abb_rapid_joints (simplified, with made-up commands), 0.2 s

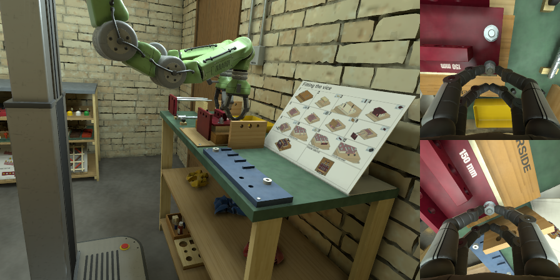R joints -12 10 43 60 118 150 155, 553 -99 953, 0 0 -100, 90 -43 0, 15, tips 18 -16 147, 18 15 147, -18 6 144, -18 -8 144. L joints -14 11 59 34 47 -131 -28, 578 77 954, 0 0 -100, -1 100 0, 14, tips 18 15 146, 18 -15 147, -18 -7 144, -18 6 144. Torso joints 767. Base. Camera 92 -975 1153, 37 88 -29, 93 -36 8
T_ROB_R: MoveAbsJ [-12.0,10.1,43.4,60.4,117.6,150.4,155.3], v10, fine, tool0;
T_ROB_R: g_MoveTo 14.6;
T_ROB_R: Set_thumb [18.3,-15.9,147.3];
T_ROB_R: Set_index [18.4,14.7,147.0];
T_ROB_R: Set_middle [-18.4,6.3,144.1];
T_ROB_R: Set_ring [-18.4,-7.5,144.3];
T_ROB_L: MoveAbsJ [-13.7,11.1,59.4,33.8,47.5,-130.9,-28.1], v10, fine, tool0;
T_ROB_L: g_MoveTo 14.3;
T_ROB_L: Set_thumb [18.1,14.9,146.3];
T_ROB_L: Set_index [18.4,-15.4,146.8];
T_ROB_L: Set_middle [-18.4,-7.4,143.9];
T_ROB_L: Set_ring [-18.4,5.9,143.7];
Set_torso [766.8];
Set_base [0.0,0.0,0.0];

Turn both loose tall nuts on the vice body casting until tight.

T_ROB_R: MoveAbsJ [-11.6,10.7,45.8,55.4,121.1,146.1,131.8], v100, fine, tool0;
T_ROB_R: g_MoveTo 17.5;
T_ROB_R: Set_thumb [18.3,-17.8,147.2];
T_ROB_R: Set_index [18.4,16.7,147.0];
T_ROB_R: Set_middle [-18.4,8.2,144.1];
T_ROB_R: Set_ring [-18.4,-9.4,144.2];
T_ROB_L: MoveAbsJ [-12.9,9.1,64.4,29.3,45.8,-128.4,-4.0], v100, fine, tool0;
T_ROB_L: g_MoveTo 16.3;
T_ROB_L: Set_thumb [18.1,16.7,145.8];
T_ROB_L: Set_index [18.4,-16.9,146.2];
T_ROB_L: Set_middle [-18.4,-9.3,143.3];
T_ROB_L: Set_ring [-18.4,7.4,143.2];
Set_base [0.0,0.1,0.0];
